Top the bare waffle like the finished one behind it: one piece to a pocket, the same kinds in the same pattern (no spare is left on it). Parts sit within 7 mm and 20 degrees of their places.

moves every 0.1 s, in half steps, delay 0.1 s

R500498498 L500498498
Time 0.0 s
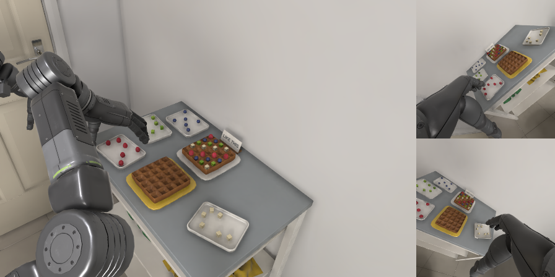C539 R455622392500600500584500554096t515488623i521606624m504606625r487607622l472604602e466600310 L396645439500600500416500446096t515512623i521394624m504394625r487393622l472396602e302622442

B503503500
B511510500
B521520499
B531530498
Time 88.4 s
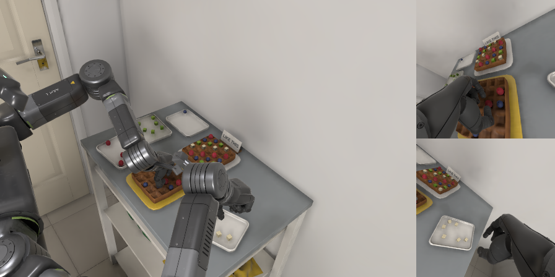C539 R522663379499600500574500567012t515527625i515566626m506544574r490540566l478539560e487638289 L477697435501600504464504407011t518472606i518435608m506457571r490459563l478461557e423628472

L444496547500538500500r500500502e432482568
L433498554500540500500m500500501e416484577
L429498556498540500500l501500501e402490577
L429498556500540500500
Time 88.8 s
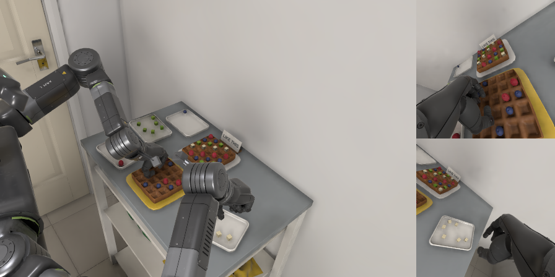C539 R522663379499600500574500567012t515527625i515566626m506544574r490540566l478539560e487638289 L467696444502600504443504418011t518472606i518435608m506457574r490460565l478461559e410625485

L431498556500540500500
L431498556500538502500
L431498558500540502500
L431502556500540500500e352526538
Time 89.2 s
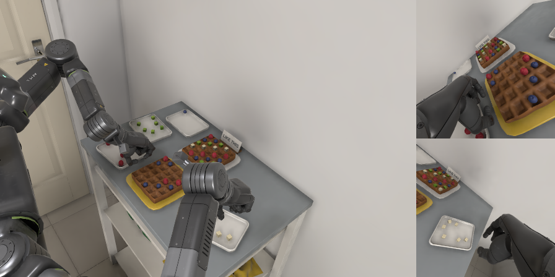C539 R522663379499600500574500567012t515527625i515566626m506544574r490540566l478539560e487638288 L452696455503600503421504438011t518472606i518435608m506457574r490459566l479461560e385626500

L431512554500540500500
L437518551500538500500
L454518539500532500500
L473512521500524500500
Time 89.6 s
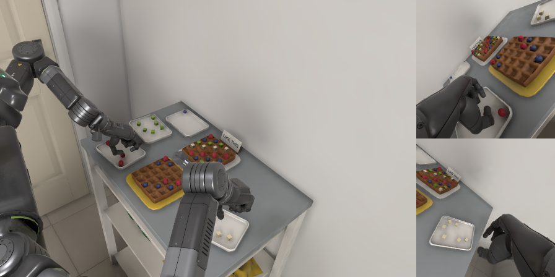C539 R522663379499600500574500567012t515527625i515566626m506544574r490540566l478539560e487638289 L438698467503600502407503463011t518472606i518435608m506457574r490459566l479461560e353634506

L488506509
L498500502500504500500
hold
hold
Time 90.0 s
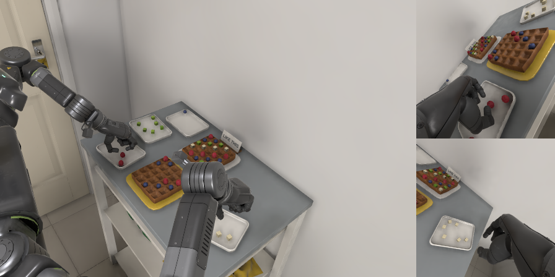C539 R522663379499600500574500567012t515527625i515566626m506544574r490540566l478539560e487638289 L435700470503600501404504474011t518472606i518435608m506457574r490459566l479461560e344638505

L498498500
hold
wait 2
L500512498
L500524496
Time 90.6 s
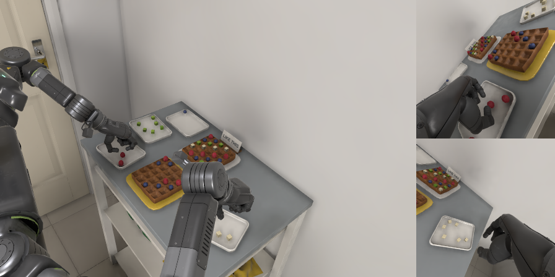C539 R522663379500600500574500567012t515527625i515566626m506544574r490540566l478539560e487638289 L435700470503600501404504474011t518472606i518435608m506457574r490459566l479461560e344638505

L498524496
L498516498
L498508500
hold
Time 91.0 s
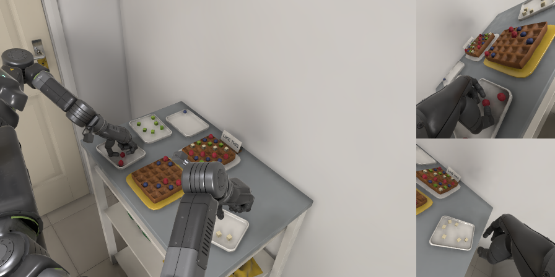C539 R522663379500600500574500567012t515527625i515566626m506544574r490540566l478539560e487638289 L435705469503600501404503474011t518472606i518435608m506457574r490459566l479461560e345639506

hold
L500500500t500497500i500503500
Lt500495500i501505500
Li501505500
Li501505500
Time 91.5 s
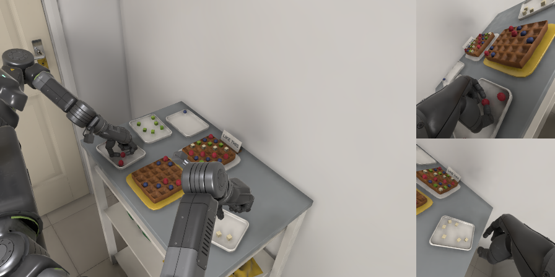C539 R522663379500600500574500567012t515527625i515566626m506544574r490540566l478539560e487638289 L435705469503600501404504474006t518468606i518438608m506457574r490459566l479461560e346640506

Lt500502500i500501500
Lt500501499i500501499m500500499r500500499l500500499
Lm500500497r500500497l500500498
Lt500498499i500502499l500500497
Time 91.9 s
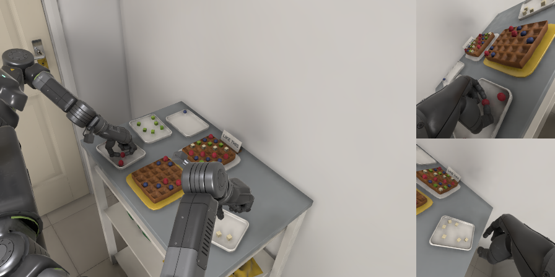C539 R522663379500600500574500567012t515527625i515566626m506544574r490540566l478539560e487638289 L435705469503600501404504474006t518469606i518440608m506457573r490459565l479461559e346640506

Lm500500497r500500497
Ll500499498
Li500503499
hold
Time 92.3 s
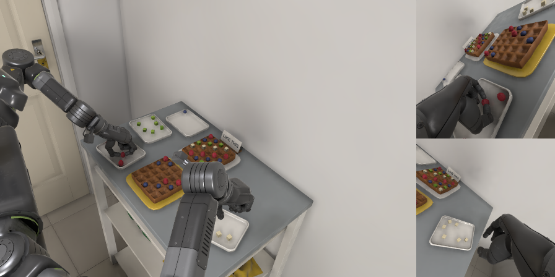C539 R522663379500600500574500567012t515527625i515566626m506544574r490540566l478539560e487638289 L435705469503600501404504474005t518468606i518440608m507457570r491459562l479460556e346640506

L500494498500498500500m500500499
L502484496500494500500
L511462485500484500500e534472500
L524444471500474500500e570450498
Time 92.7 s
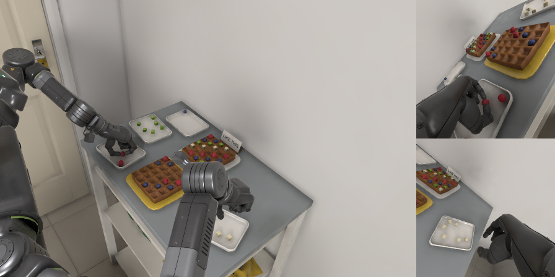C539 R522663379500600500574500567012t515527625i515566626m506544574r490540566l478539560e487638289 L435703469503600501405503470004t518468606i518440608m507457569r491459562l479460556e346639506

L536440458500468500500
L543446452500464500500
L545464452500462500500
L545482450500462500500e628454463
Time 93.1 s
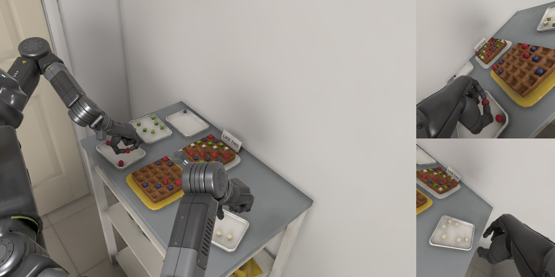C539 R522663379500600500574500567012t515527625i515566626m506544574r490540566l478539560e487638289 L443692460503600502414504449004t518468606i518440608m507457569r491459562l479460556e364628505

L545494452500464500500
L545496450502464500500
L543500450500464500500
L543500452500462500500
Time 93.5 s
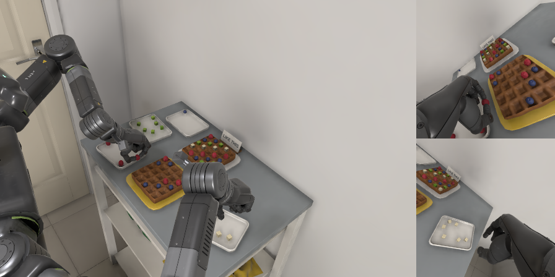C539 R522663379499600500574500567012t515527625i515566626m506544574r490540566l478539560e487638289 L453690450502600503431504428004t518468606i518440608m507457569r491459562l479460556e391621496

L543500452500462500500
L543502452500464500500e583498434
L540510458500464498500e571504438
L530516466500468498500e559512443
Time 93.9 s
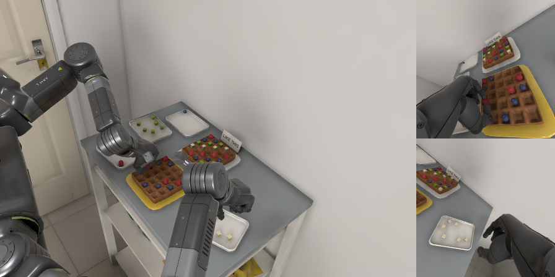C539 R522663379499600500574500567012t515527625i515566626m506544574r490540566l478539560e487638289 L462691441501600503450503413004t518468606i518440608m507457569r491459562l479460556e411620482

L517516479500478500500
L506512492500488500500
hold
hold
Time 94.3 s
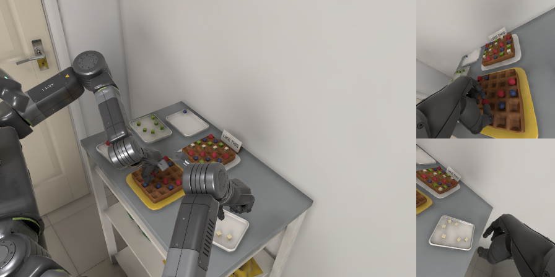C539 R522663379499600500574500567012t515527625i515566626m506544574r490540566l478539560e487639289 L467695436501600504466504406004t518468606i518440608m507457569r491459562l479460556e419623474

hold
L498498500
hold
hold
hold
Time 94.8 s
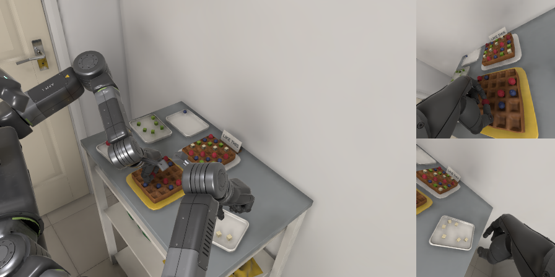C539 R522663379499600500574500567012t515527625i515566626m506544574r490540566l478539560e487639289 L467695436501600504466504406004t518468606i518440608m507457569r491459562l479460556e419623474

L498510500
L498520500
L498522500
L498516500
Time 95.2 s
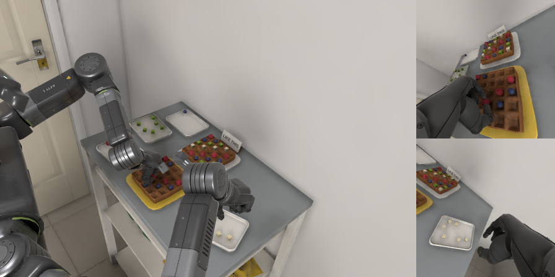C539 R522663379499600500574500567012t515527625i515566626m506544574r490540566l478539560e487639289 L467697436501600504466504406004t518468606i518440608m507457569r491459562l479460556e420624474

L498510500
hold
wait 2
Li500501499
Li500501500
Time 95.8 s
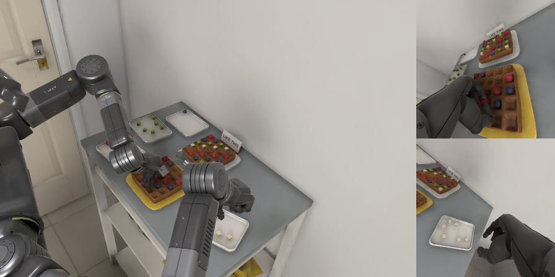C539 R522663379499600500574500567012t515527625i515566626m506544574r490540566l478539560e487639289 L467700436501600504466504406004t518468606i518440608m507457569r491459562l479460556e421626474

Lt500501500i500499500
Lt500502500i500498500
Lt500503500i500497500
Lt500504500i500496500
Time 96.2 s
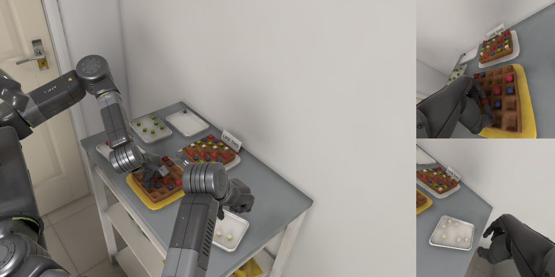C539 R522663379499600500574500567012t515527625i515566626m506544574r490540566l478539560e487639289 L467700436501600504466504406006t518469606i518439608m507457569r491459562l479460556e421626474

Lt500502501i499496500m500500503r500500502l500500502
L496500500m500500504l500501503
Lm500500504
Lr500500502
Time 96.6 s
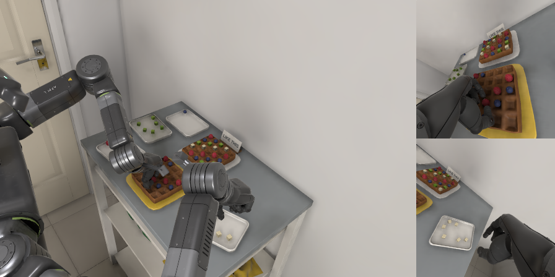C539 R522663379499600500574500567012t515527625i515566626m506544574r490540566l478539560e487639289 L467700435501600504466504406011t518472606i517434608m507457572r491460564l478460558e421626474

L498496502
L498490502
L494480504500504500500l500500501
L487470511498512500500
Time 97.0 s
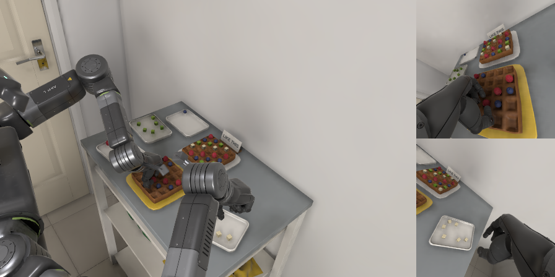C539 R522663379499600500574500567012t515527625i515566626m506544574r490540566l478539560e487639289 L467699436501600504466504406011t518472607i517434608m507457573r491460565l478461559e420626474

L470468530498520502500r500500501
L449474553498530502500m500500501
L434486568498536502500e402488579
L426494572496538502500e382494582
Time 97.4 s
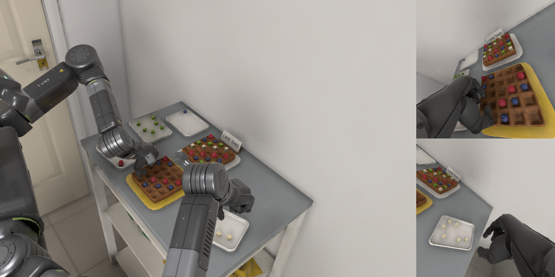C539 R522663378499600500574500567012t515527625i515566626m506544574r490540566l478539560e487639289 L460693443500600503450502413011t518472607i517434608m507457574r491460566l478461560e411622483

L426498572496538504500e370506577
L426498574496538504500e354518570
L428498572498536504500e343528560
R498496500 L428496574498536502500e332538543
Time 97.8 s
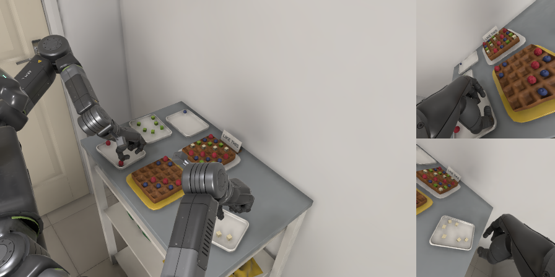C539 R522663379499600500574500567012t515527625i515566626m506544574r490540566l478539560e487638289 L444693458498600500428499430011t518472607i517434608m507457574r491460566l478461560e384623499

L426502574498538504500e325548525
L426506576496538504500
L426514574496538504500
L430526572498538502500
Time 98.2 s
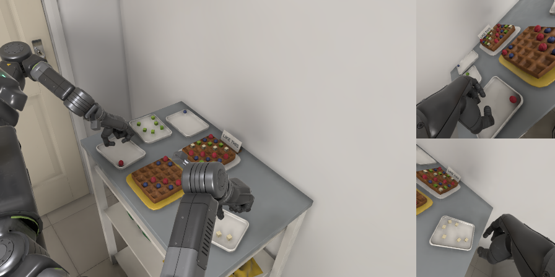C539 R522663379499600500574500567012t515527625i515566626m506544574r490540566l478539560e487638289 L429694474495600499412495452011t518472607i517434608m507457574r491460566l478461560e347633505

L441530559498534502500
L460524538498526502500
L481512519500516502500
L494504508502508502500
